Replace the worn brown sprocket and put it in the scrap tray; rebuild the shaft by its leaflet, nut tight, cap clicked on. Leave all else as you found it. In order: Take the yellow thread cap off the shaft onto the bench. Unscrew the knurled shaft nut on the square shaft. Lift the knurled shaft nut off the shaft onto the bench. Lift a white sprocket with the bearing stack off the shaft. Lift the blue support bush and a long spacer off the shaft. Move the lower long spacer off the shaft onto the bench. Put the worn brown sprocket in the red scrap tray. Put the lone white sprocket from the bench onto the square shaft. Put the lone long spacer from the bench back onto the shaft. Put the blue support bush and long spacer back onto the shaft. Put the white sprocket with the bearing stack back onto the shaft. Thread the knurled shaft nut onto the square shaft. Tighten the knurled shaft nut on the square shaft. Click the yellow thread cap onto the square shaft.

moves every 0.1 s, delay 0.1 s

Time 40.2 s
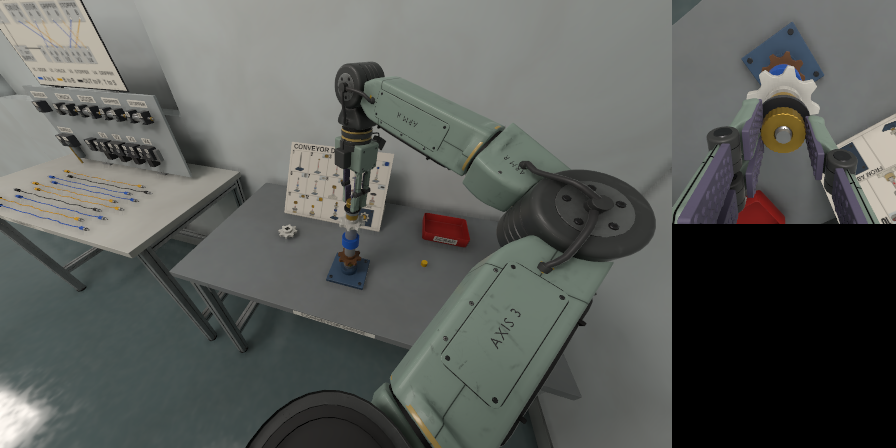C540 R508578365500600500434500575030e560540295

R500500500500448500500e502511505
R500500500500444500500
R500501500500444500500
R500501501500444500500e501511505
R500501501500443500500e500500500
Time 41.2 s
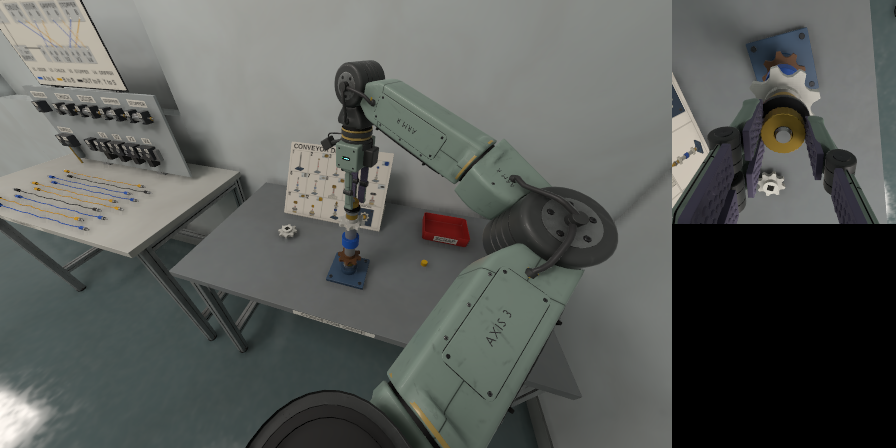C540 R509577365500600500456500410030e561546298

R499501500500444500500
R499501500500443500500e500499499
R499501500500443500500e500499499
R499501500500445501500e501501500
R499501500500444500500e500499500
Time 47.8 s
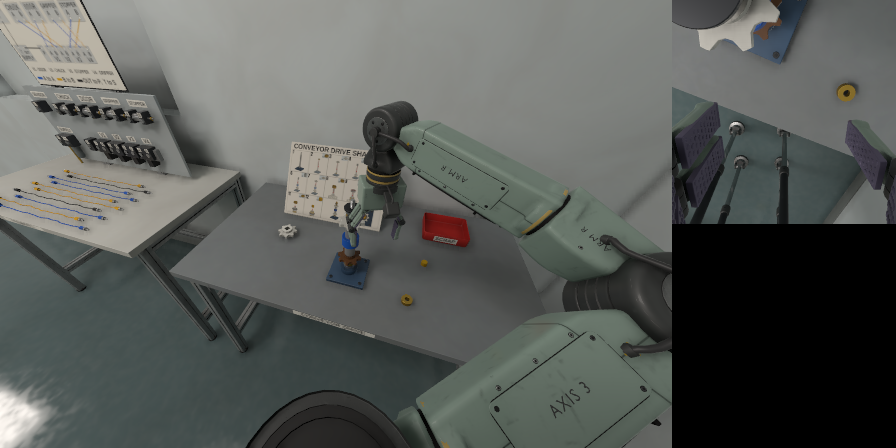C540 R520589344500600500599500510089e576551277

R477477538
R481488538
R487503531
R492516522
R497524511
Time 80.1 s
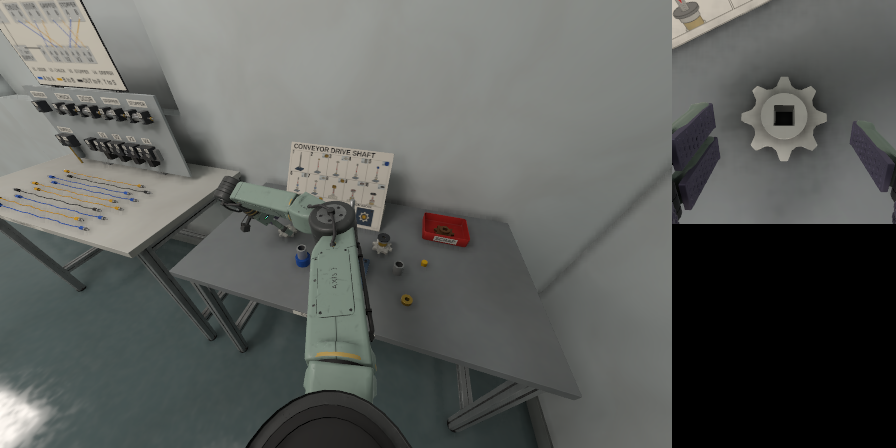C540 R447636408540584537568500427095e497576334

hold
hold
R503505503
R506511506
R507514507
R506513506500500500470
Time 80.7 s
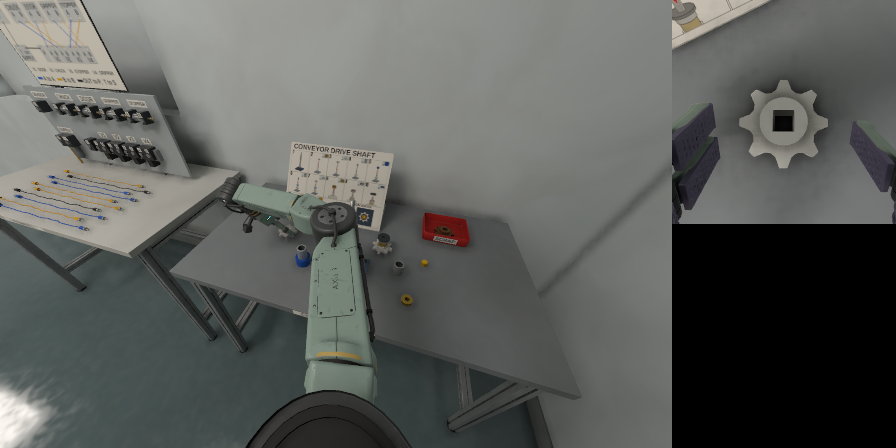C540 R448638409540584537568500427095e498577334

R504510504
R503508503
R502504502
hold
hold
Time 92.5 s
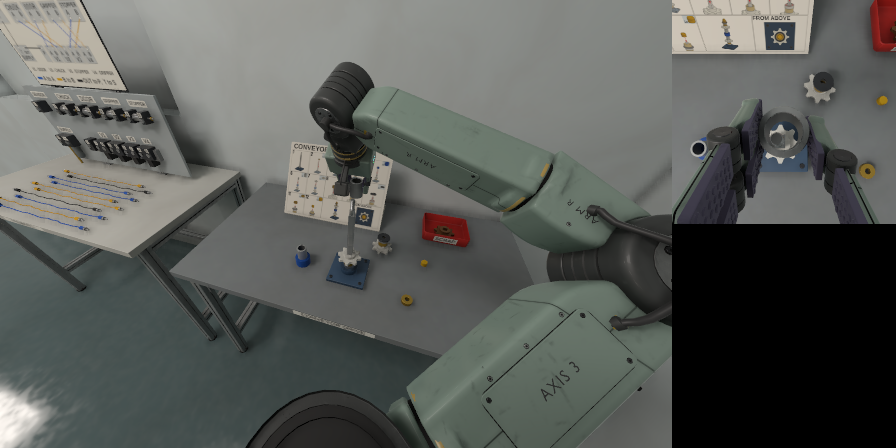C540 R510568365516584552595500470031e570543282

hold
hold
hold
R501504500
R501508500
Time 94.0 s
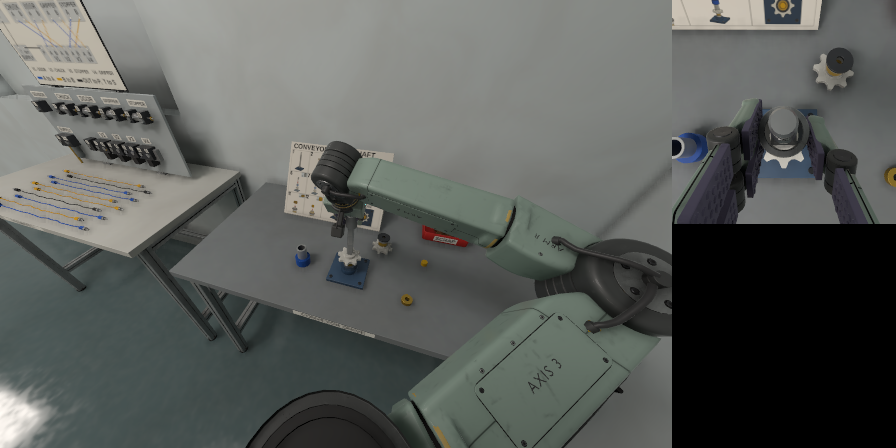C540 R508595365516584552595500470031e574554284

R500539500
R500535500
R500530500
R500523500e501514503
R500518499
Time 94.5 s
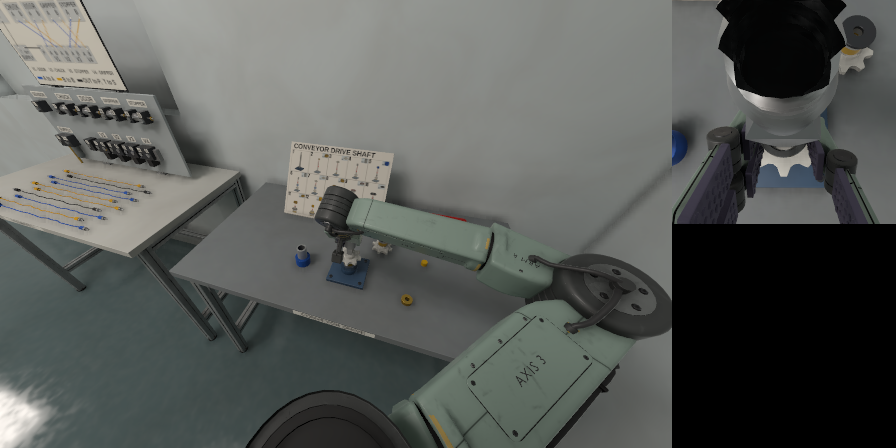C540 R508614365516584552595500470031e575562285

R500514499
R500510500
R500507500500500500521
hold
R500501500
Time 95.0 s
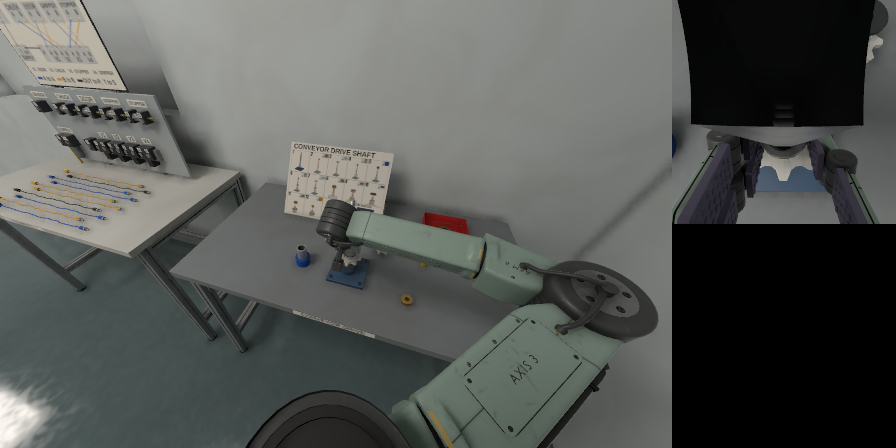C540 R508620364516584552595500470032e576566286

hold
hold
hold
hold
hold
R499495497
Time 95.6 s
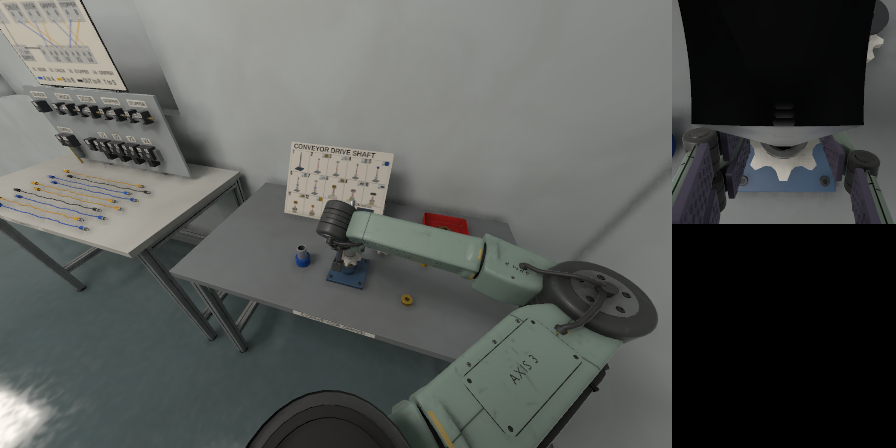C540 R508620365516584552595500470052e576566286

R498490494
R497482489
R495478486
R490478485
R483483488
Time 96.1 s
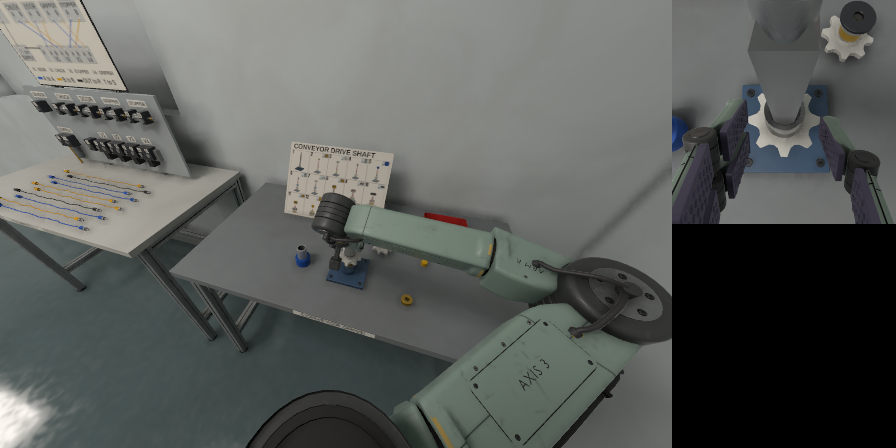C540 R506612359516583553595501470052e576562284

R471492493
R459502498499500500519e475494538
R454511502e469499545
R452517505e464502546
R453520507e462504543
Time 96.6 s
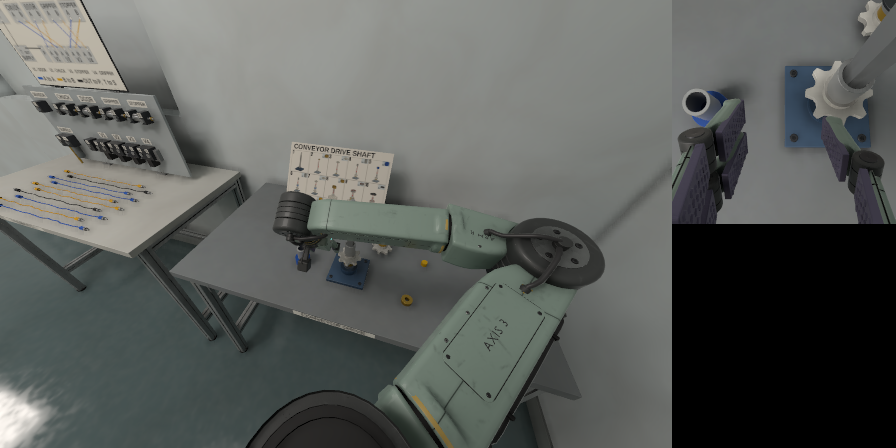C540 R488612357516584552595500470059e566558298

R455522508e461507539
R463521508e468509530
R471518508
R481514507
R489511506
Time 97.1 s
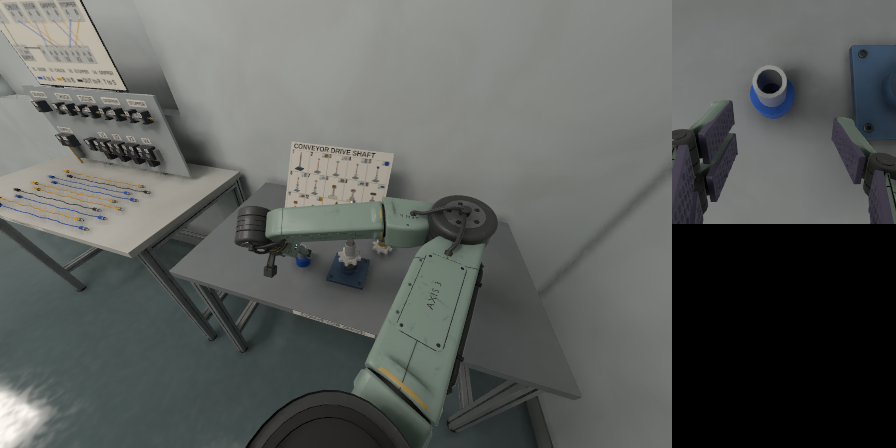C540 R467623362517584552595500470071e547561316

R496506503
hold
hold
R501506503
R502513508
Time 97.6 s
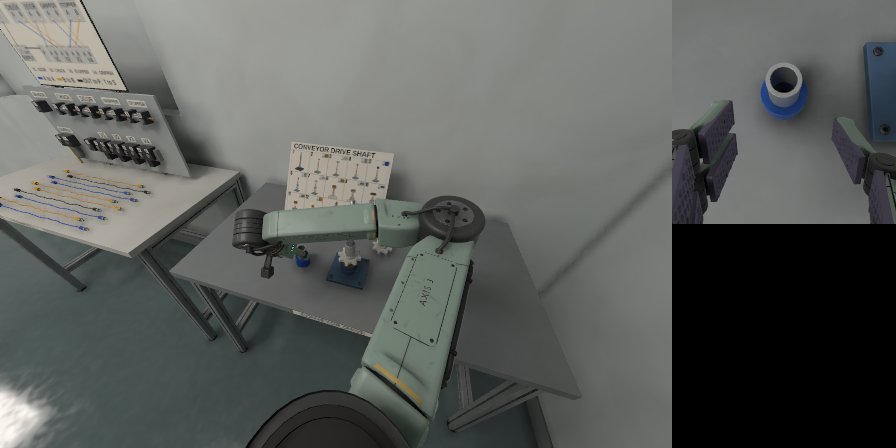C540 R466625363516584552595500470071e545563319

R504521513
R505526516
R506525515
R504521513
R503516510
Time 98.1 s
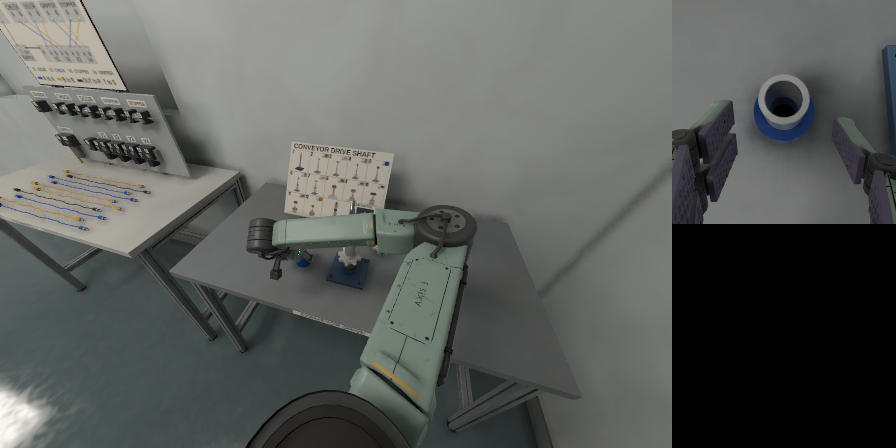C540 R468637370516584552595500470071e545568319

R502512507500500500470
R502510506
R501507504
R501504502
hold
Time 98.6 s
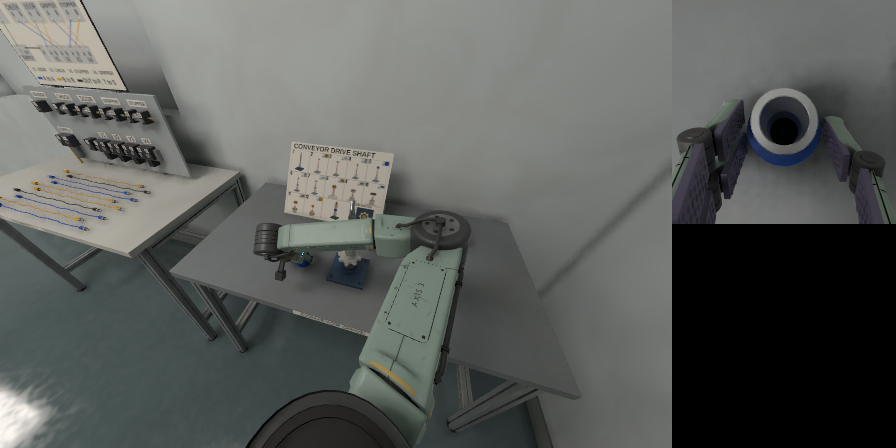C540 R469642374516584552595500470052e545571320

hold
R500490500e501498499
R500479500e502493498
R502465500
R505456499
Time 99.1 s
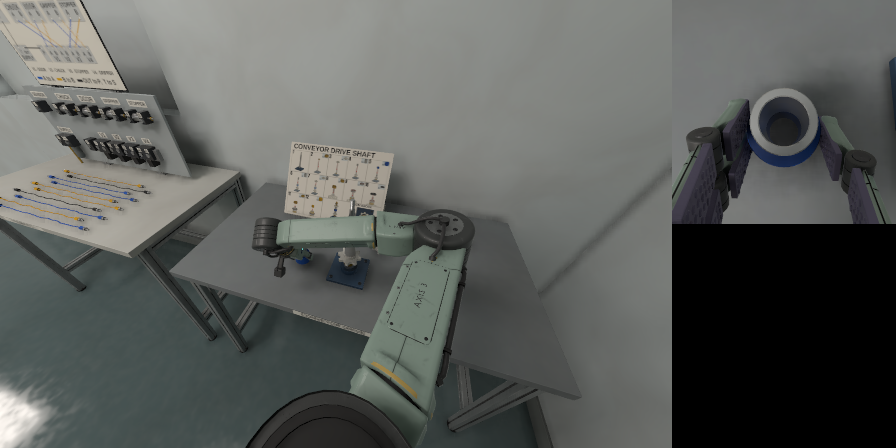C540 R469637373516584552595500470049e545571319

R508450498
R510446498
R513445497e511476485
R515445496e512477483
R517446496e512478482
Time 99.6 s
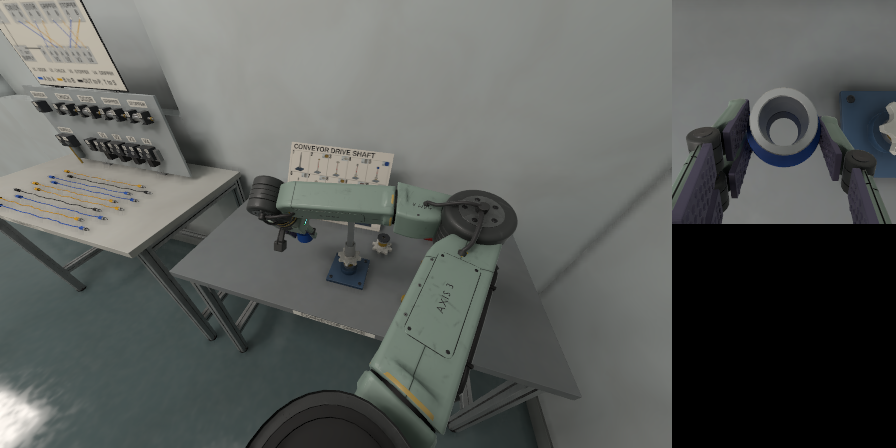C540 R474609372516584552596500470049e550557313

R519446496
R522447495
R524450495
R527452494
R531454493
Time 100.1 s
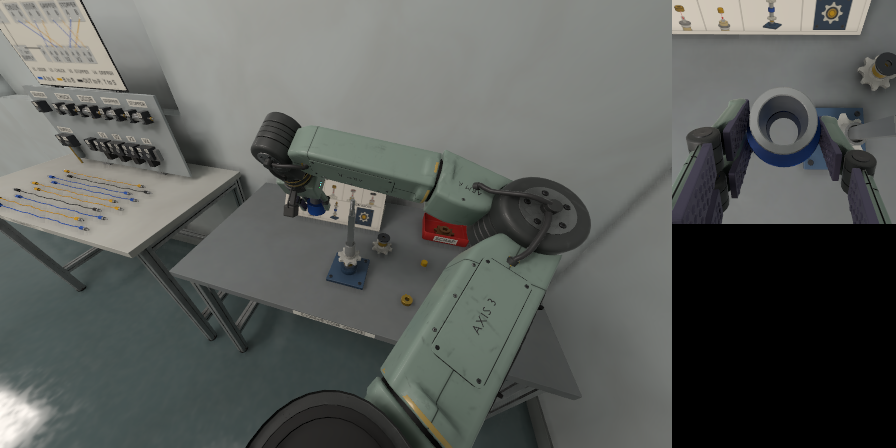C540 R486581369516584552596500470049e557545302

R536464492e518495475
R538474491e520503476
R534488492
R528499493
R519505496
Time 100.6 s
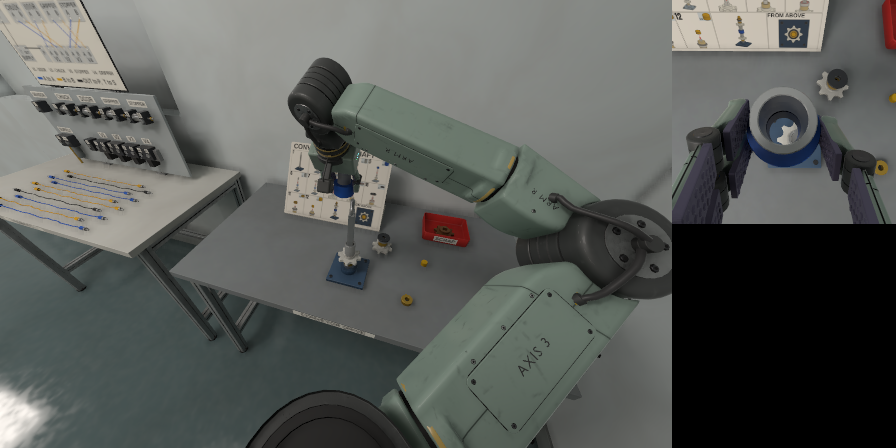C540 R504567365516584552595500470049e566544289

R511506498
R504504499
hold
hold
hold
R501504500
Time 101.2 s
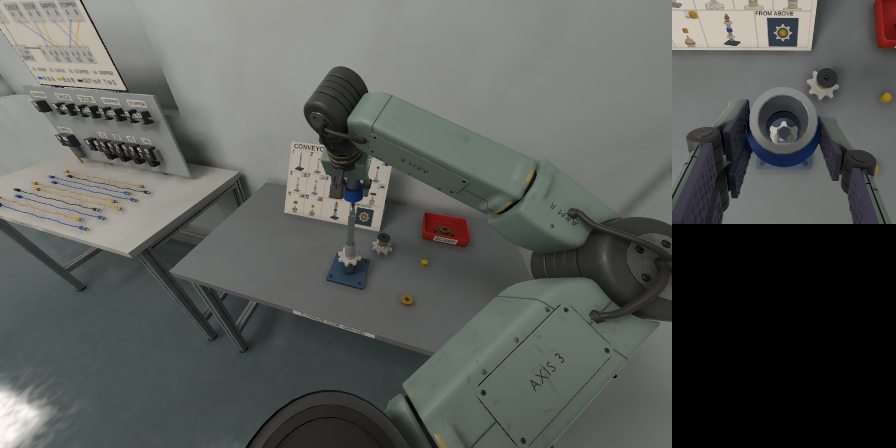C540 R508569364516584552595500470049e570546286

R501508500
R500512500
R499514500
R500520499
R500525500
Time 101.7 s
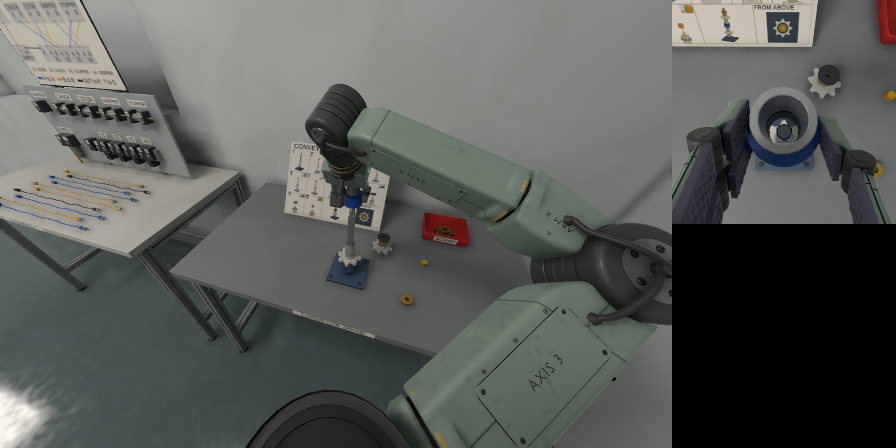C540 R508575364516584552595500470049e571549286

R500526500
R500525500
R500529499
R500535500
R500537500
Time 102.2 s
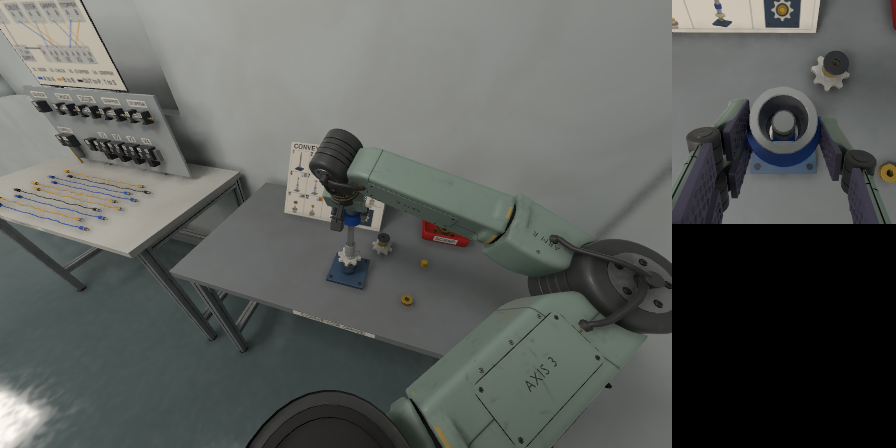C540 R508590364516584552595500470049e573555285

R500535500e505520501
R500529499
R500523500
R500517500
R500512499
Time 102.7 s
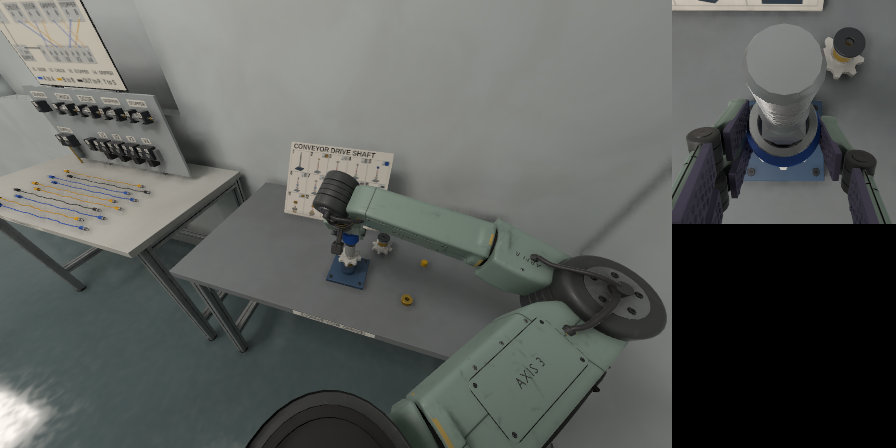C540 R508606364516584552595500470049e575563286

R500509499
R500508500500500500522
hold
R500501500
hold
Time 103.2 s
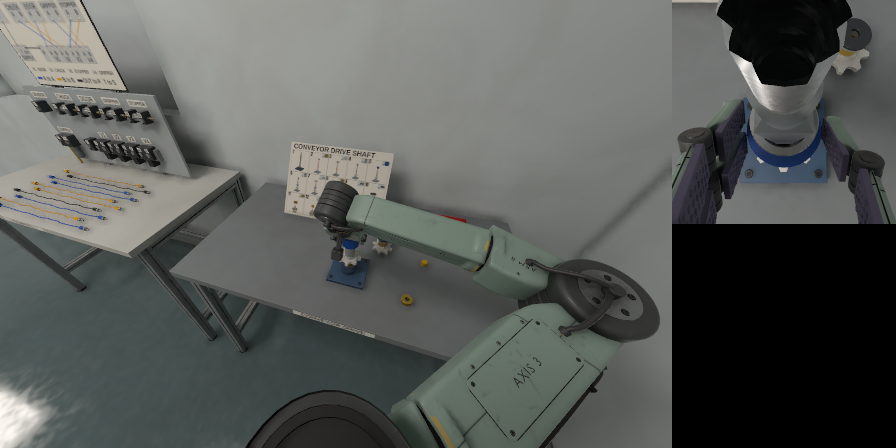C540 R508610364516584552595500470060e575565286

hold
hold
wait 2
R499495497
R498489493
R496480488
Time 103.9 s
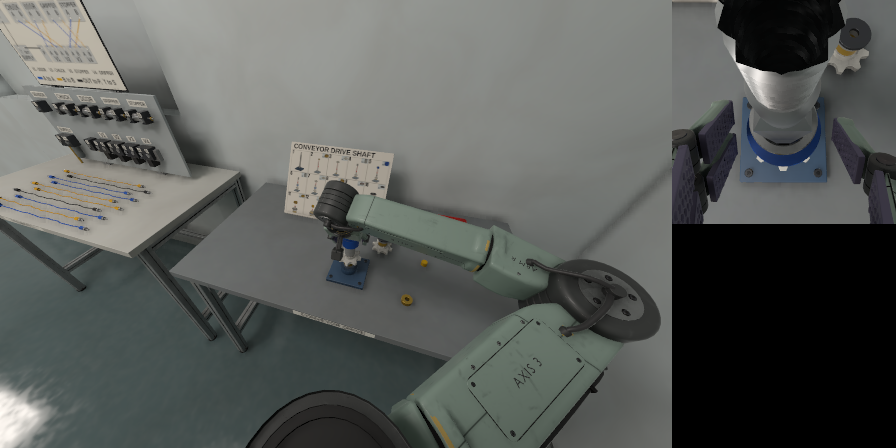C540 R508610363516584552595500470071e575565286

R495471484
R496460482498499501500
R498453484495498501500e498481495
R502447490494498502500e495481498
R505445497494498502500
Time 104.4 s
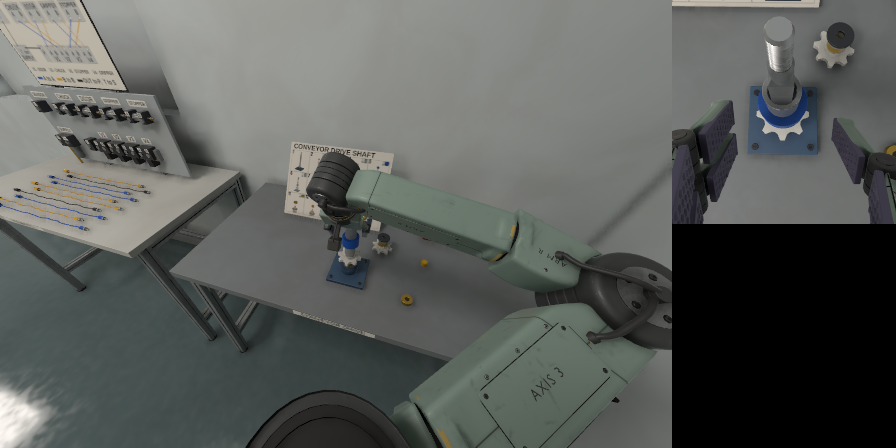C540 R506592356515585550596500471071e575557283

R510447503493498502500
R514450509493498501518
R518459516493498501500
R523470523493498501500
R526491528494498501500
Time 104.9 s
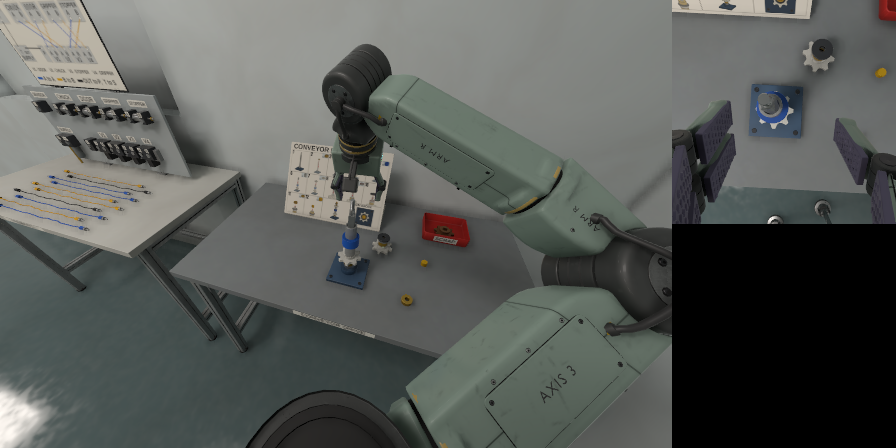C540 R512565358510591539597500475077e571546283

R527510531494498502500
R526528530493497502500
R524539528492497501500e500510507
R522546525492497501500e499509507
R519548522492498501500
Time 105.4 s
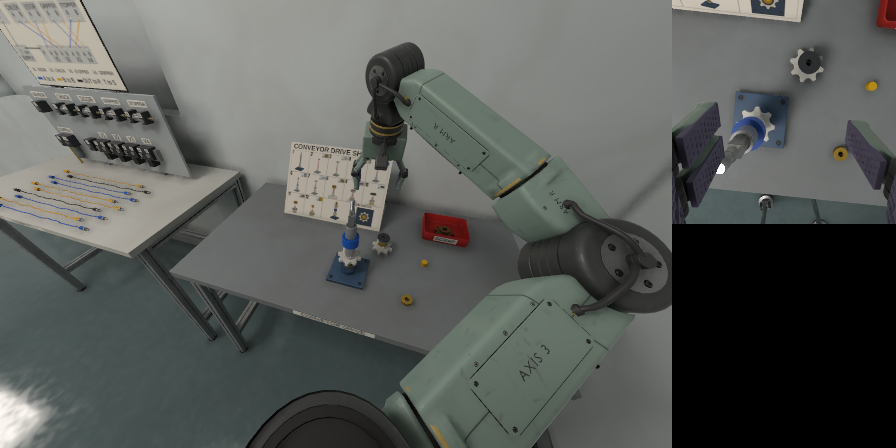C540 R525572373505596526598501480089e569550289

R516550519493498501500
R515552518493497501500
R514553516493497501500
R512552515493497501500
R511553514494498500500
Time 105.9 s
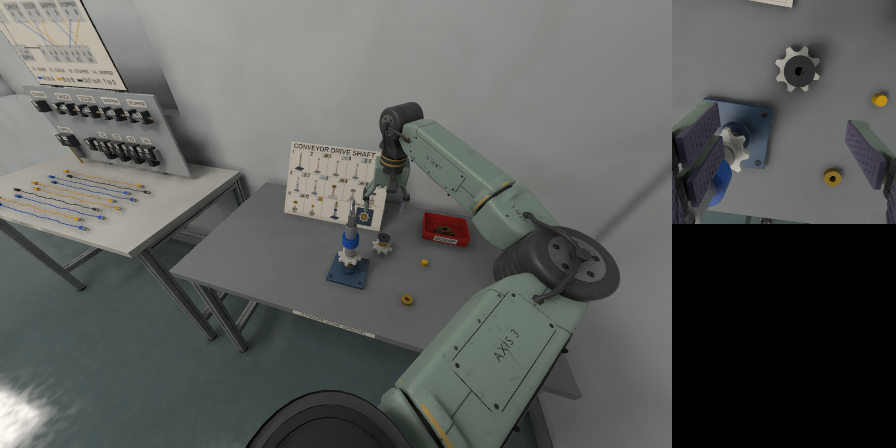C540 R534598383501599512599501485089e568560296

R509552513495498500500
R508548511496499500500
R506540508496499500500
R505529505498499500500
R502520503499499500500
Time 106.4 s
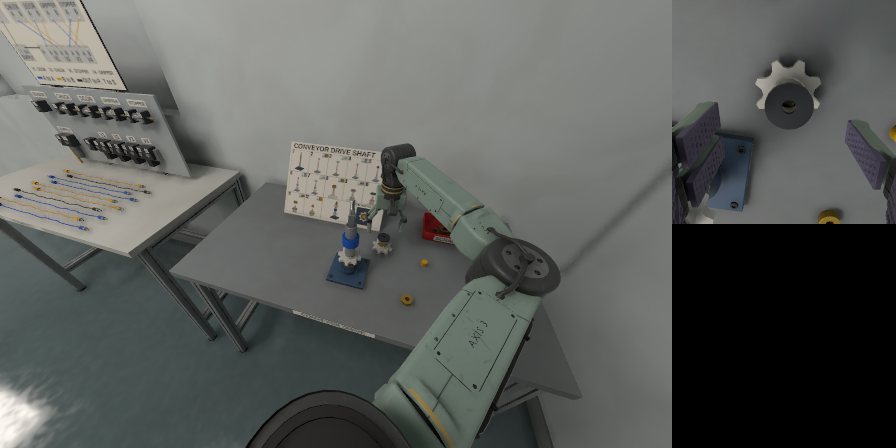C540 R539624389500600501599500488089e565572302

R502511501
R500503500500500500500
hold
hold
R500507500
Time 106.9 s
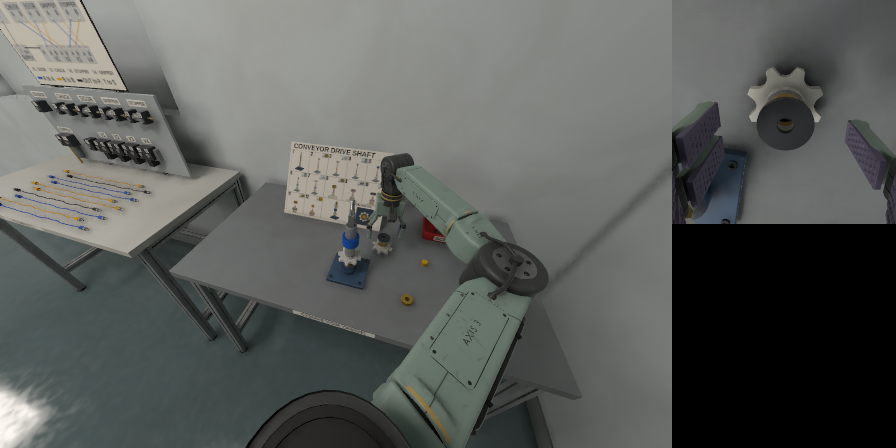C540 R539630390500600500599500489089e564575303

R500515500
R500522500
R500524500
R500521500
R500516500500500500470
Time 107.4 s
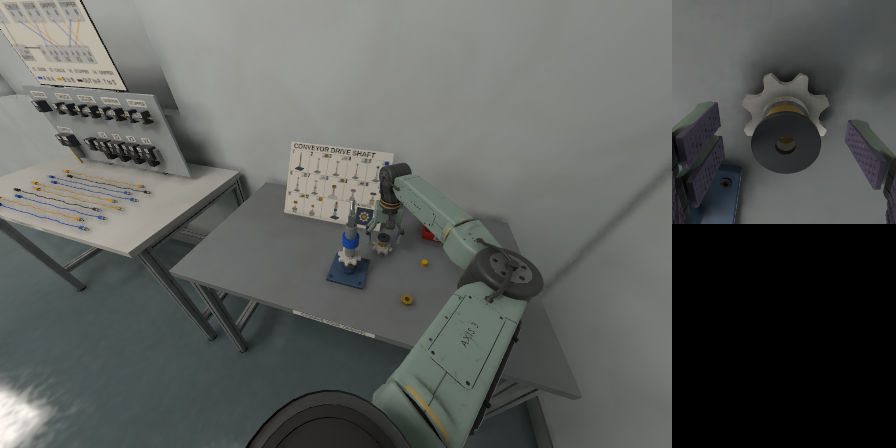C540 R539638390500600500599500489089e565579303

R500512500
R500509500
hold
hold
hold
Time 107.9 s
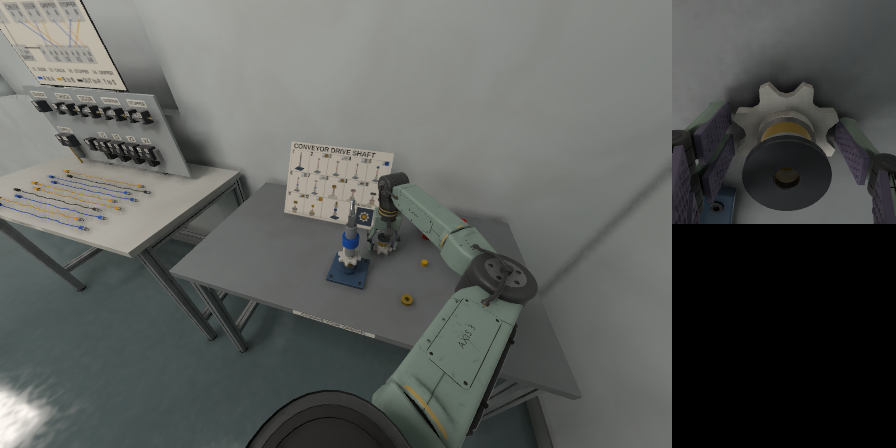C540 R539644390500600500599500489075e565582303

hold
R500490500
R500479500
R499465499
R498455498
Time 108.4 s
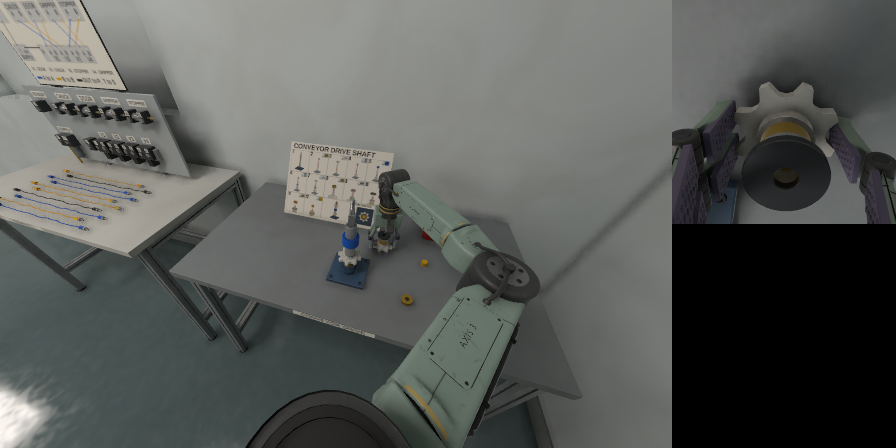C540 R539640390500600500599500489067e565580303

R496447497
R494444495e497476501
R491444494500499500500
R490445492500497500500
R488445491499496500500e493465498
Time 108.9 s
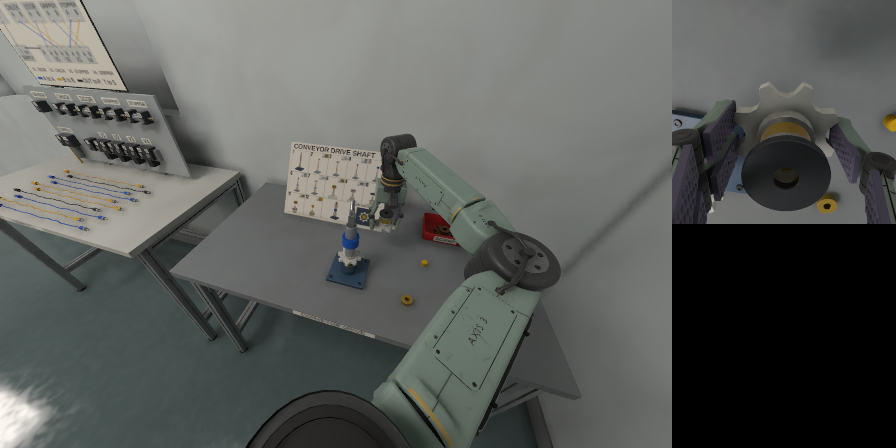C540 R537613388500600501599500490067e564568303

R486446489499495500500e491460497
R484447488500494500500e491465496
R483448486500494500500e491471497
R479449483499494500500
R475453481499495500500
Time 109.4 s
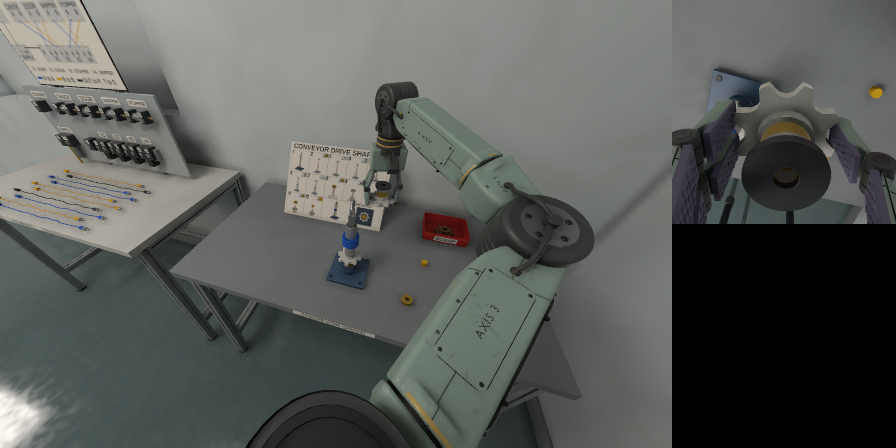C540 R529584382500600501600500499067e560550301

R471461477500495500500
R469472475500495500500
R471487476
R474501480499498501500
R481509486499498501500
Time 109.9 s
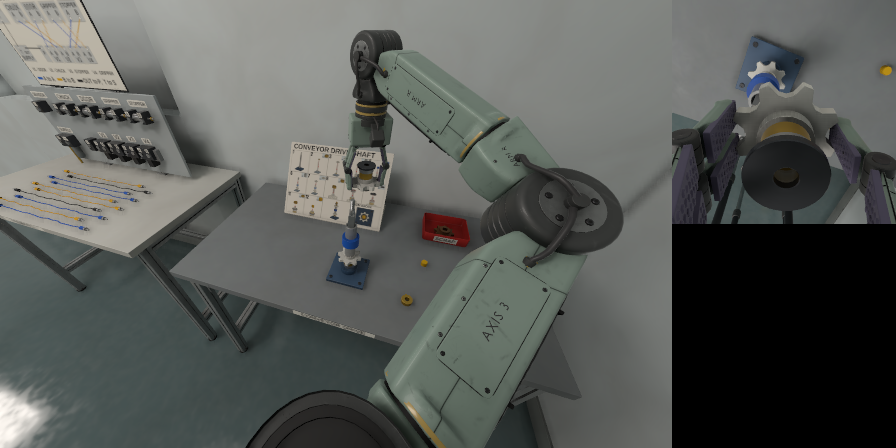C540 R514567370501600501600499508067e557540298

R488510491
R494506495
hold
hold
hold
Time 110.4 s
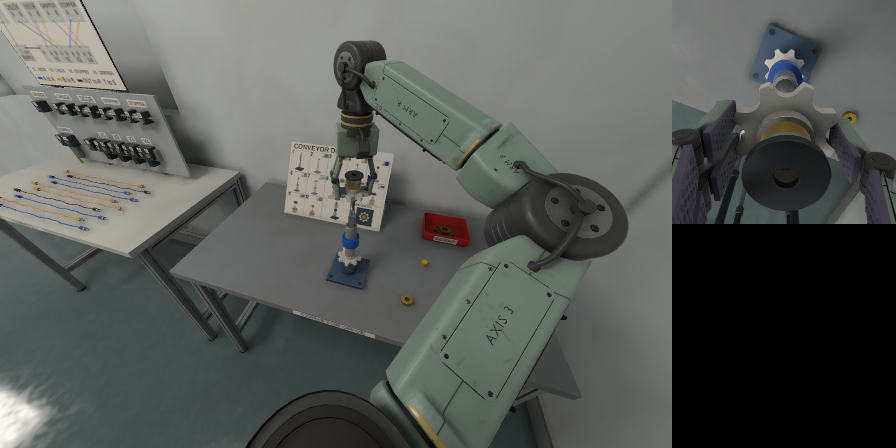C540 R508570365500600500600500509067e559542298

R500504500
R500508500
R500511500
R500512500500499500500
R500515500
